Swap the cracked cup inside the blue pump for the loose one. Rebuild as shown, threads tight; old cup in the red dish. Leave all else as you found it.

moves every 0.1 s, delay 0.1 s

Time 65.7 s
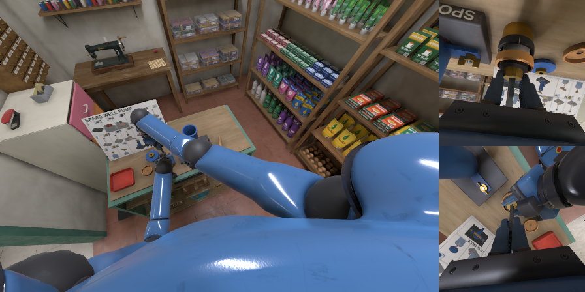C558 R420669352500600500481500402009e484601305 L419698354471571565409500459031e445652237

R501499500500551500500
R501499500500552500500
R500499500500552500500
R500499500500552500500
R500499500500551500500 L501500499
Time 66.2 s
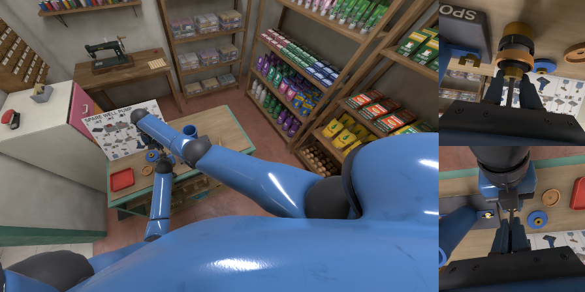C558 R420669352500600500408500461009e484601305 L419698354471571565409500459031e444652237

R500499500500551500500
R501499500500552500500
R501499500500551500500
R501499500500551500500
R501499500500552499500
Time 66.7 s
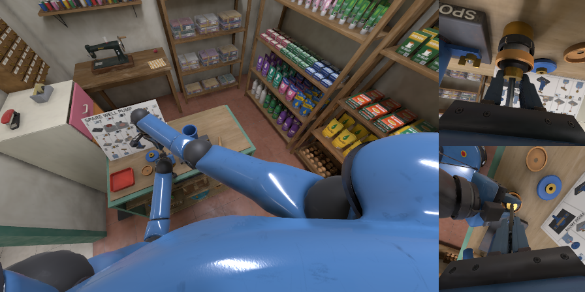C558 R420669352500600500417500555009e484601305 L419698354471570565409500459031e444652237

R500499500500552500500
R501499500500551499500
R501499499500551499500
R501499500500551500500 L501500499
R501499500500548499513 L501500499
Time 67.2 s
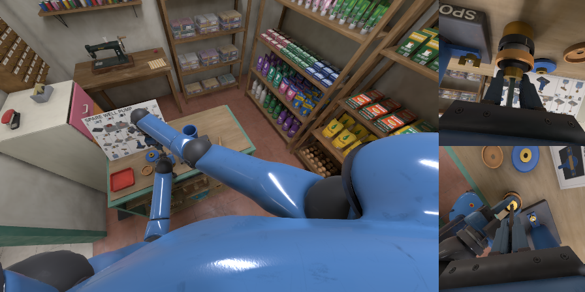C558 R420669352500600500499500600009e484601305 L419698355471571565409500459031e444652237

R501499500500530499500
hold
R501499499500502500500
hold
R501500499
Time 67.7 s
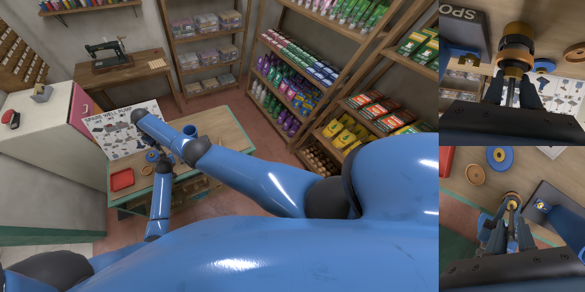C558 R420669352500600500544500590022e484601305 L419698354471570565409500459031e445652237

R501500500500496499500
R501500500500478500500
R500499499500459500500
R500500499500450500500
R500499500500449500500
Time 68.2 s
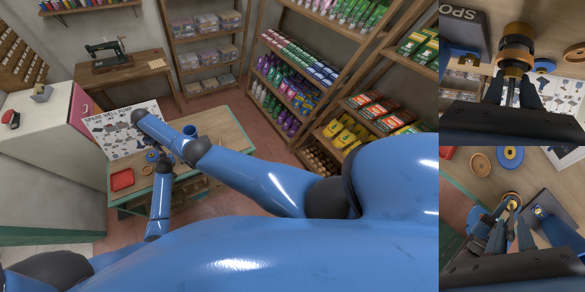C558 R421669352500600500513500599022e484601305 L419698354471570565409500459031e445652237

R501499500500449500500
R501499500500449500500
R501500500500449500500
R500500500500449500500
R500500499499449500500
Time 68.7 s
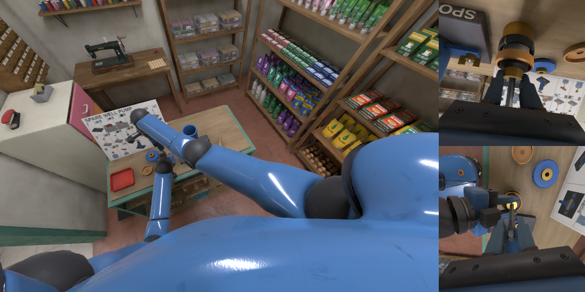C558 R420669352500600500425500566022e484601305 L419698354471570565409500459031e444652237

R501499499499449500500
R501499500500449500500
R501500500500449500500
R500500500500449500500
R500499500500449501500
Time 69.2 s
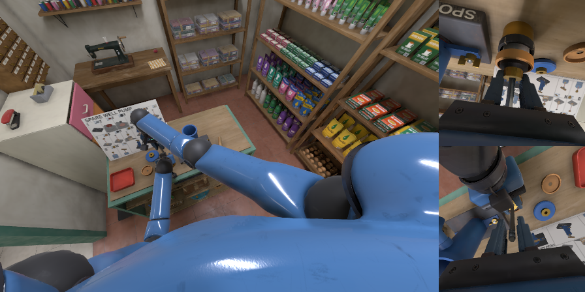C558 R421669352500600500403500474022e484600305 L419698354471570565409500459031e444652237

R500499499500449500500
R501500499500449500500
R501499500500449500500
R501499500500449500500
R500499500500449500500
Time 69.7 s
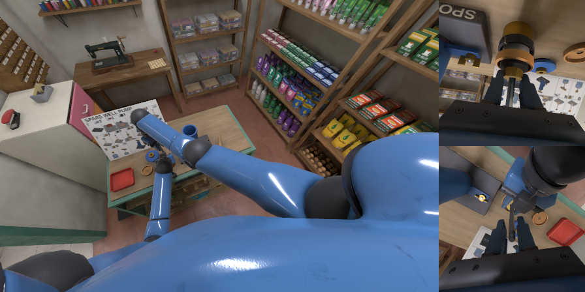C558 R420669352500600500468500405022e484601305 L419698354471570565409500459031e444652237

R500500500500449500500
R501500500500449500500
R501499499500448500484
R501499499500449500500
R500500500500453500500
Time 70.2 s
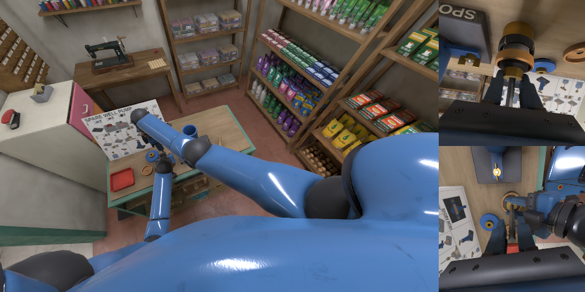C558 R421669352500600500561500421022e484601305 L419698354471570565409500459031e445652237

R500500500500471500500
R500499500500490500500
hold
R501499500500500500495
R501499500500501500495
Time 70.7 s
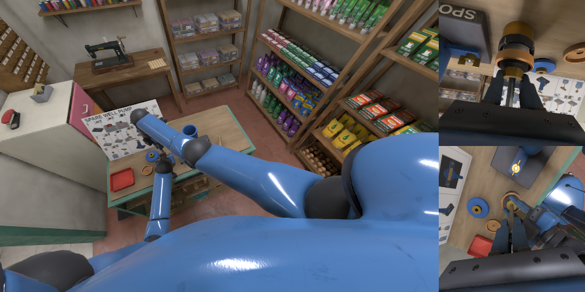C558 R420669352500600500590500456009e484601305 L419698354471571565409500459031e444652237

hold
hold
R501499499500500500500
R501499499500504500500
R501499500500522500500
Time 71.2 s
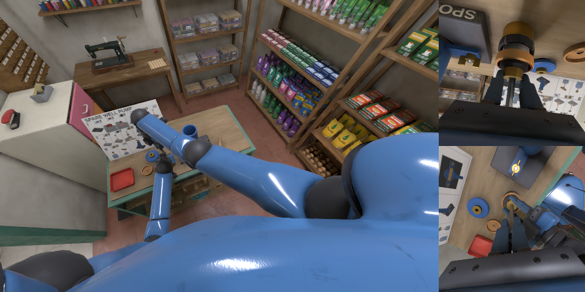C558 R421669352500600500589500455009e484601305 L419698354471570565409500459031e445652237

R500499500500541500500
R500499500500550500500
R500499499500551500500
R500499500500551500500
R500499500500551500500 L500500499
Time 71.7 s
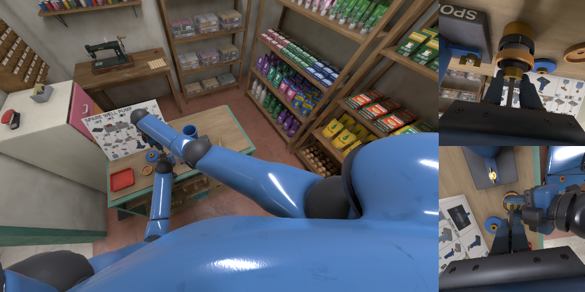C558 R421669352500600500530500404009e484601305 L419698354471571564409500459031e444652237

R500499500500552500500
R500499500500552500500
R500499500500551500500
R500499500500551500500
R500499500500552500500
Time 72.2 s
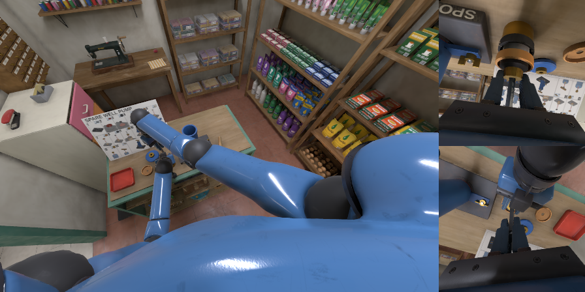C558 R420669352500600500437500422009e484601305 L419698354471570565409500459031e444652237

R501499500500552500500
R501499500500551500500
R500499500500551500500
R500499500500551500500 L501500499
R500499500500552500500
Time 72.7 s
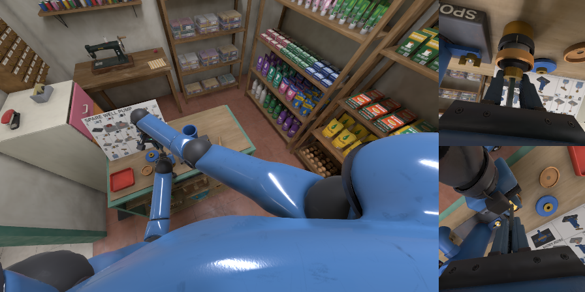C558 R420669352500600500400500509009e484601305 L419698354471571564409500459031e444652237

R501499500500551500500
R501499500500551500500
R501499500500552500500
R501499500500551500500
R500499500500551500500
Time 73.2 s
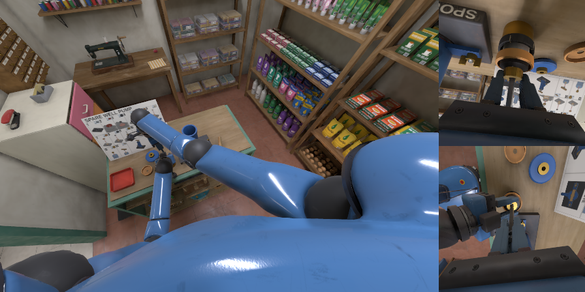C558 R420669352500600500452500588009e484601305 L419698354471571565409500459031e444652237

R500499499500552499500
R500499499500552500500 L500500499
R501499500500548500513
R501499500500529499500
R500499500500510500500
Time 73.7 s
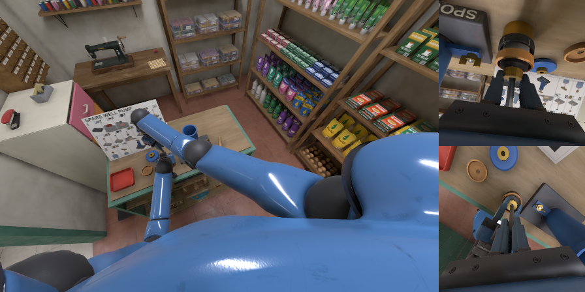C558 R420669352500600500541500591009e484601305 L419698354471571565409500459031e444652237

hold
hold
hold
R501500499500496500500
R501500499500478500500
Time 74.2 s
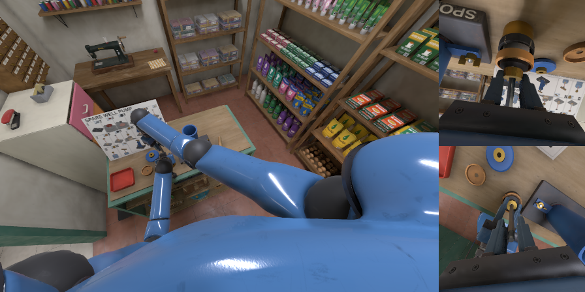C558 R420669352500600500543500590022e484601305 L419698354471571565409500459031e444652237

R500500500500459500500
R500500500500451500500
R501500500500449500500
R501500500500449500500
R500499500500449500500
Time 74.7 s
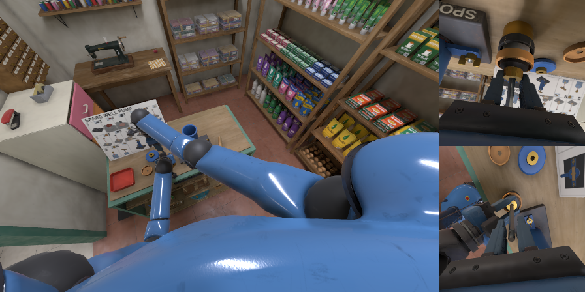C558 R421669352500600500465500594022e484601305 L419698354471571565409500459031e444652237

R500499500500449500500
R500500500500449500500
R501500500500449500500
R501499500500449500500
R501500500500449500500
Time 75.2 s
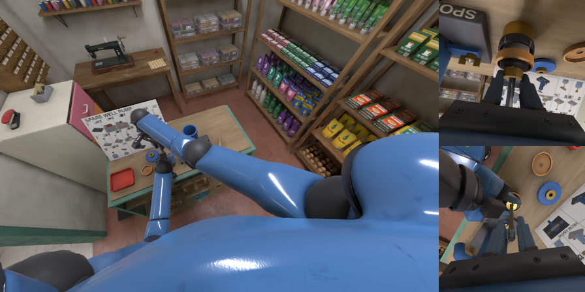C558 R420669352500600500403500523022e484601305 L419698354471571565409500459031e444652237

R500500500500449500500
R500500500500449500500
R500499500500449500500
R501499500500449500500
R501499500500449500500
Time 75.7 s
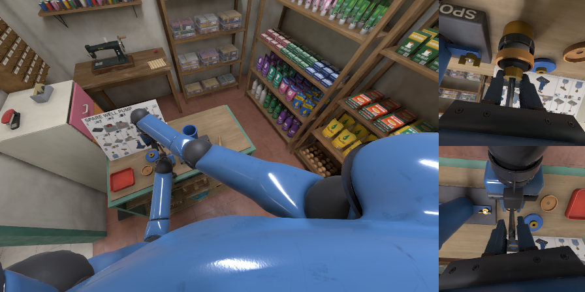C558 R420669352500600500427500432022e484601305 L419698354471571565409500459031e444652237

R501500500500449500500
R500500500500449500500
R500500500500449500500
R500499499500449500500
R501499499500449500500
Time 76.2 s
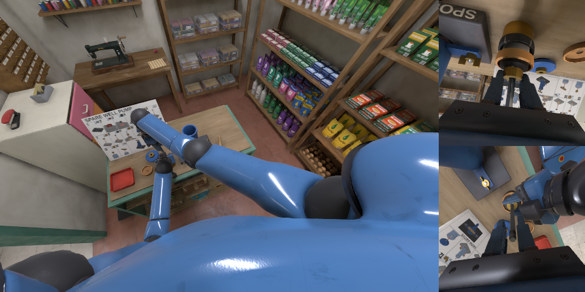C558 R420669352500600500516500401022e484601305 L419698354471571565409500459031e444652237

R501500500500449500484
R500500501500449500500
R500499500500452500500
R500499500500470500500
hold
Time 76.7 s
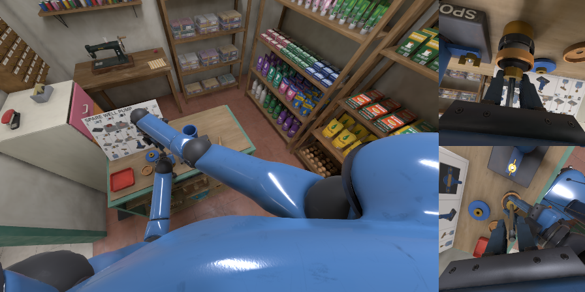C558 R420669352500600500588499453015e484600305 L419698354471571565409500459031e444652237

hold
R501500500500500500495
R501500500500500500495
hold
hold
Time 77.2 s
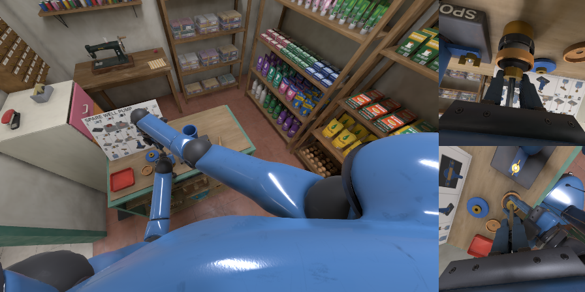C558 R420669352500600500590500456009e484601305 L419698354471571565409500459031e444652237

R500500500500522500500
R500500500500544500500
R500500500500552500500
R500500500500552500500
R500500500500551500500 L501500500
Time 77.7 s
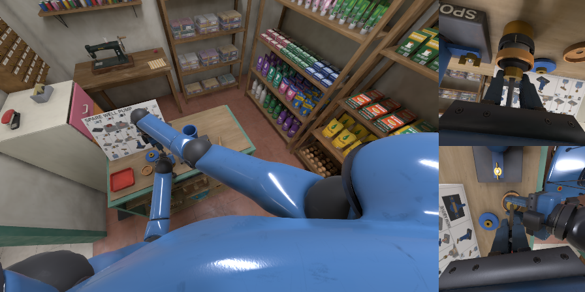C558 R420669352500600500547500412009e484601305 L419698354471571565409500459031e444652237

R500500500500551500500
R500500500500552500500
R501500500500552500500
R501500500500551500500
R500500500500551500500
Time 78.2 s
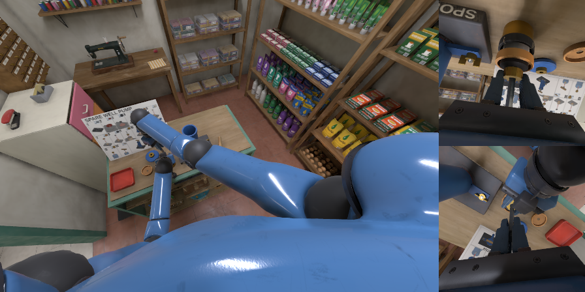C558 R420669352500600500453500412009e484601305 L419698354471571565409500459031e444652237

R500500500500552500500
R500500500500552500500
R500500500500552500500 L501500499
R500500501500551500500
R501500500500551500500
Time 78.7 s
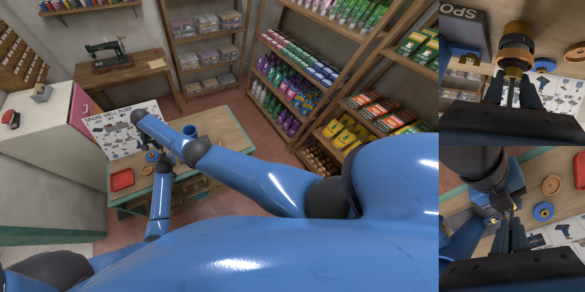C558 R420669352500600500401500490009e484601305 L419698354471571565409500459031e444652237

R501500501500552500500
R501500500499552500500
R500500500500551500500
R501500499500551500500
R500500499500551500500
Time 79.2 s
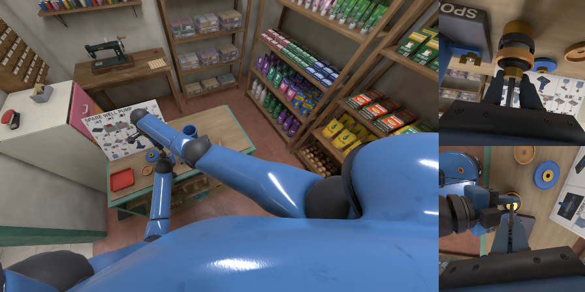C558 R420669352500600500436500577009e484601305 L419698354471571565409500459031e444652237

R500500500500552500500 L500500499
R500500500500552500500
R500500500500551500500
R500500500500547500500
R500500500500529500500
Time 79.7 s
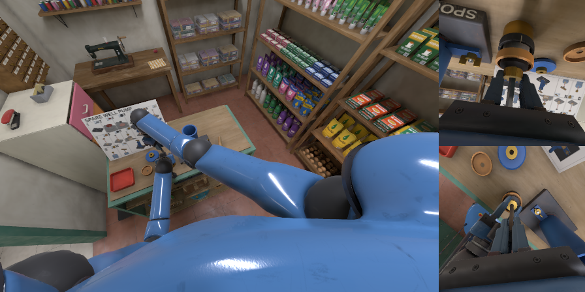C558 R420669352500600500528500596009e484601305 L419698354471571565409500459031e444652237

R500500500500511500500
hold
hold
R500500500500500500521 L500500499500500500519
hold
hold
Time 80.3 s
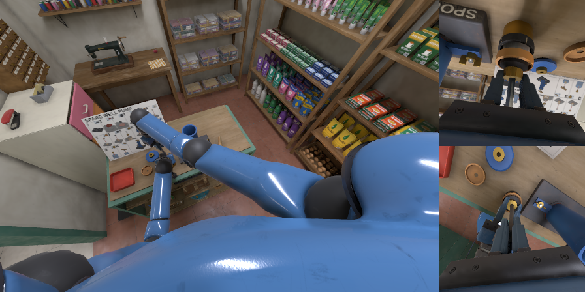C558 R420669352500600500545500590009e484600305 L419698354471570565409500459031e444652237

hold
L500499500
hold
L501499499
L503499494
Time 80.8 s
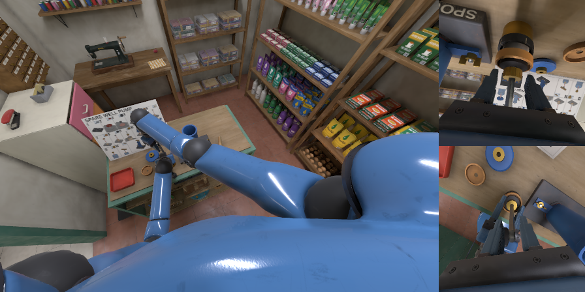C558 R420669352500600500545500590030e484600305 L419698354471571565409500459050e444652237

R500499499500496500540 L506500486500500500536
R500499499500478500540 L508501475500503500500
R501499499500460500540 L508502468500507500500
R501499499500452500540 L502504471500512500500
R500500499500451500540 L494506479500515500500
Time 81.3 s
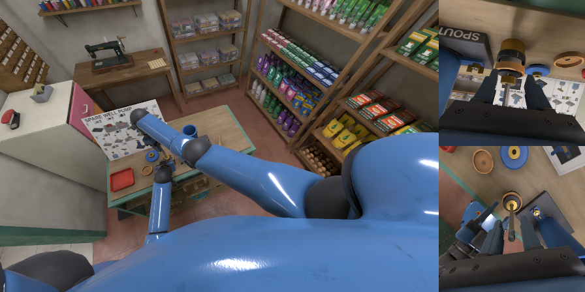C558 R420669352500600500505500600040e484601305 L423698343476571566406500466057e445652226

R500501500500450500539 L490507485500517500500
R500500501500450500500 L489507487500517500500
R500500501499451500500 L489507487500517500500
R500500500499451500500 L489507487500518500500
R500500500500451500500 L489506487500518500500
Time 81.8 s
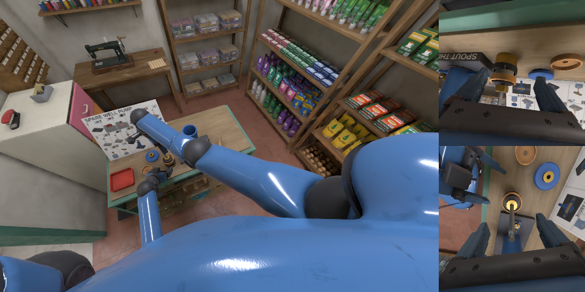C558 R420669352500600500421501562086e484601305 L417702334499571570400500498086e449651219

R500499499500451500500 L490505487500517500500
R500499499500450500500 L490506487500517500500
R500500500500450500500 L489506487500517500500
R500500500500451500500 L491505489500515500500
R500500500500451500500 L494504492500511501500
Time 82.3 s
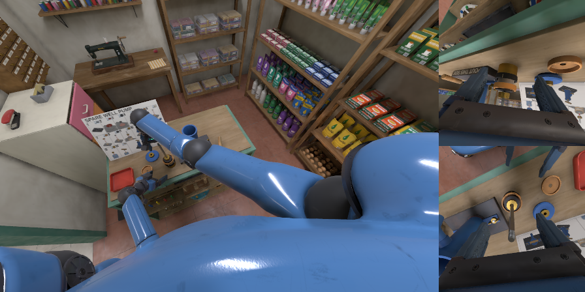C558 R420669352500600500404500471086e484601305 L411705327522570568405501530086e449652225

R501500500499451500500 L497502496
R501500500500454501500
R500501500503471504500
R499504500506490508500
R498505501508499512500
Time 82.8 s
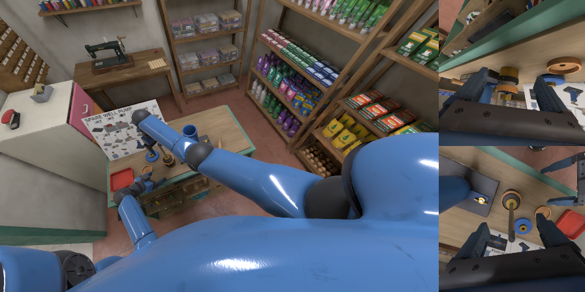C558 R420669352496600503448500415086e486605304 L410706325526571566407500537086e447652228

R499505501509501515500
R499506501509501516500
R499506501509500515500
R498506501510500515500
R498506501510501516500
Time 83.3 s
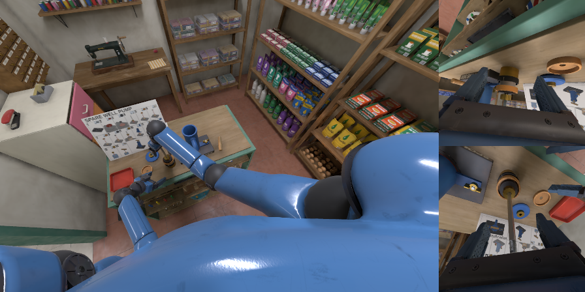C558 R419672353469593519448500415086e499626294 L410706325526571566407500537086e447652228

R498507501509500516500
R499508501509500516500
R499515501509500515500
R499523501508500513500
R500536500506500509500
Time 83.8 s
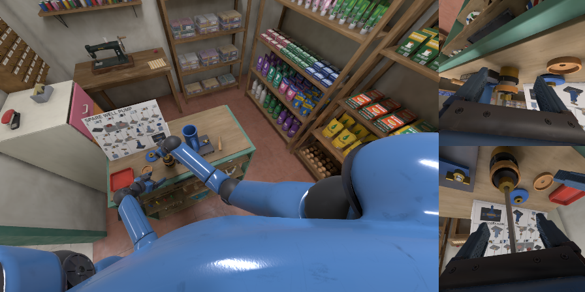C558 R418679353444575534448500415086e513639285 L410706325526571566407500537086e447652228

R500546500
R500547500
R500540500
R500530499
R501519499
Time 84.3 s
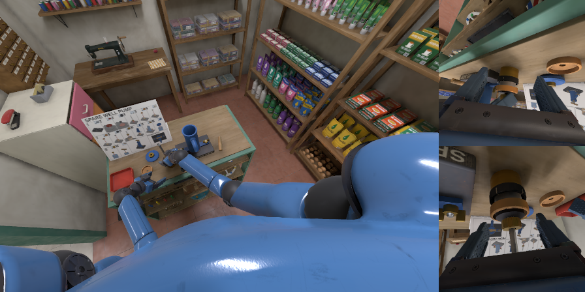C558 R418701354440571537448500415086e515640283 L410706325526571566407500536086e447652228

R501509499
hold
R500500500
hold
hold
R500501500
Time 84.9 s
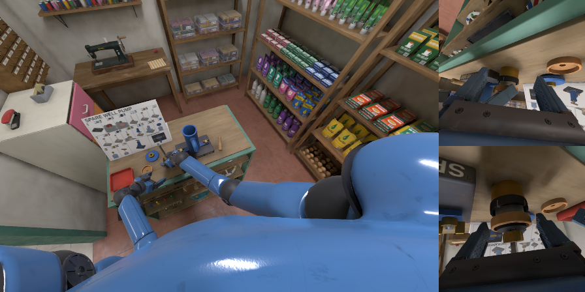C558 R418705353440571537448500415086e514639285 L410706325526571566407500537086e447652228

R500501500500500500466
hold
R500500500
hold
hold
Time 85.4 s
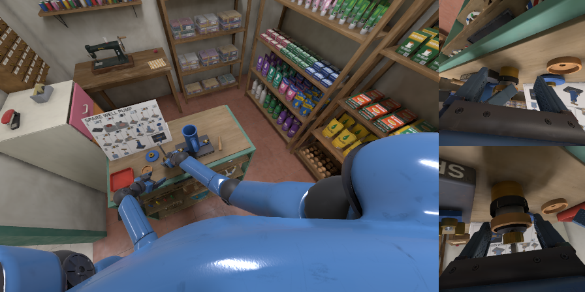C558 R418705354440571537448500415071e513639285 L410706325526571566407500537086e447652228

hold
hold
hold
R500492500
R500482500
R499470500
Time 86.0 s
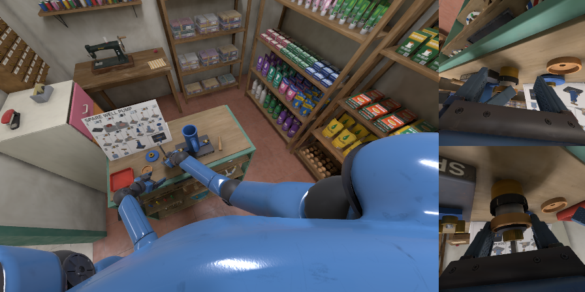C558 R418703353440571537448500415067e514639284 L410706325526571566407500537086e447652228

R500461500
R500453500
R500447500
R499444500
R499445500
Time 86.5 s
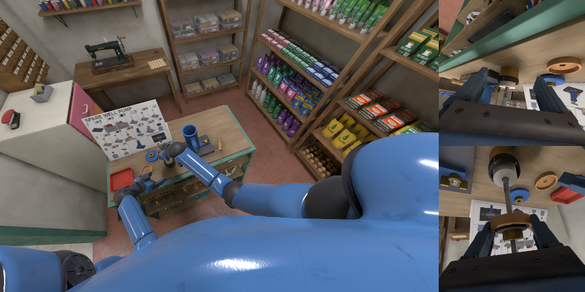C558 R418680353440571537448500415067e516641282 L410706325526571566407500537086e447652228

R499446500
R499449500
R499461500
R499474500
R500487500
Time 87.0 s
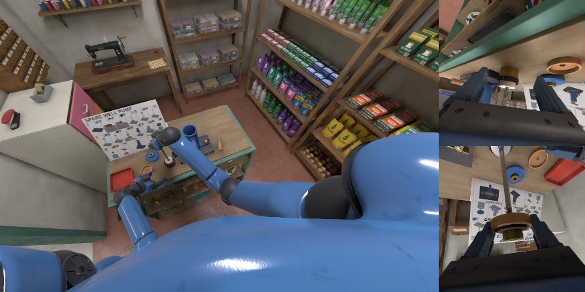C558 R418655353440571537448500415067e513639285 L410706325526571566407500537086e447652228

hold
hold
R505498502500501501500 L503501507
R511497504 L507503516
R521497508500502500500 L512505529
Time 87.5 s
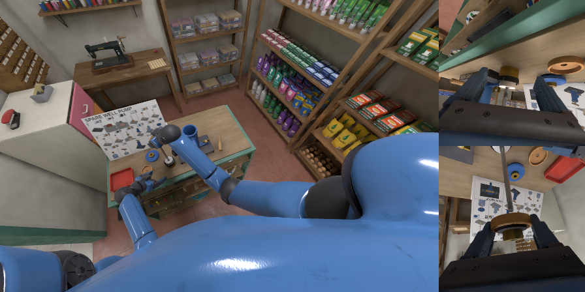C558 R420653354440571537447500415067e513639285 L411707328526571566407500536086e447652228

R530496512500504500500 L515507537
R538495515500505500500 L513505532
R542495516500505500500 L509503521
R540494515500505500500 L504501509
R534495512501504500500 L501500501
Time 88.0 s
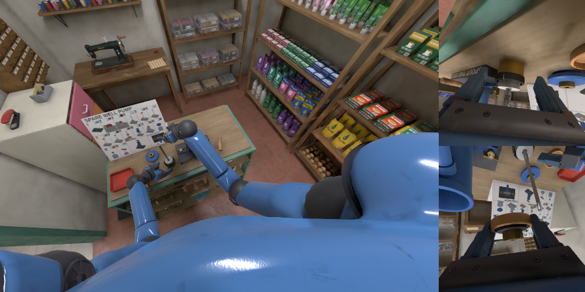C558 R438651361443571542441500420067e521642284 L417710342526571566407500537086e441651236

R523496508501503500500
R513497505500502500500
R506498502
hold
hold
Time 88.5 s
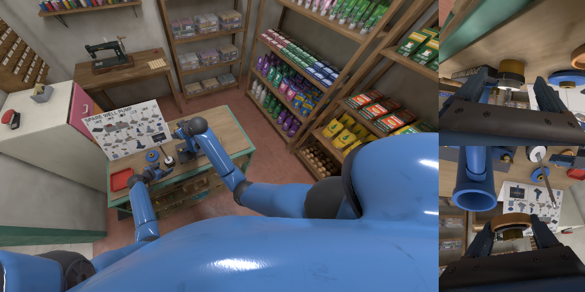C558 R448650365445571544438500422067e526644284 L417710343526571566407500536086e441651237

hold
hold
hold
hold
L501499499
hold
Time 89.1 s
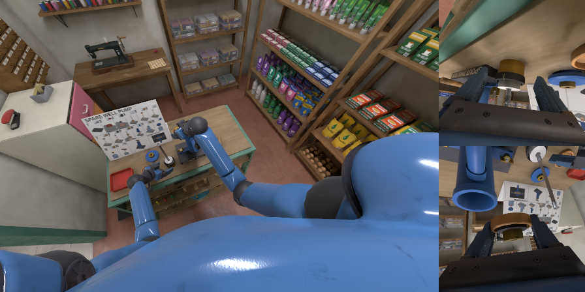C558 R448650365445571544438500422067e526644284 L417710343526571566407500536086e441651237

hold
hold
L502500507
L505501514
L507501518
L508502520
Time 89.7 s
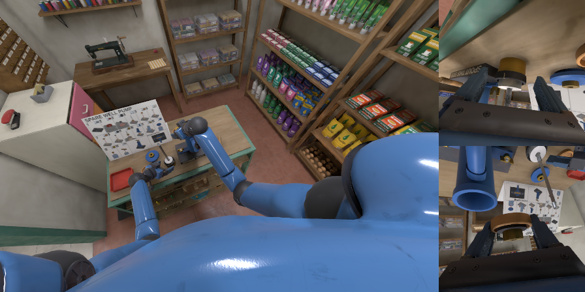C558 R448650365445571544438500422067e526644284 L418710346526571566407500536086e440651239

L507501519
L506500515
L503500508
L502500502
hold
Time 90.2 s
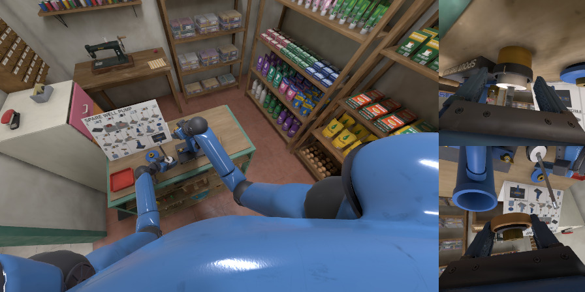C558 R448650365445571544438500422067e526644284 L421711354526571566407500536086e438650245

L500499499500501500467
hold
hold
hold
L500499500
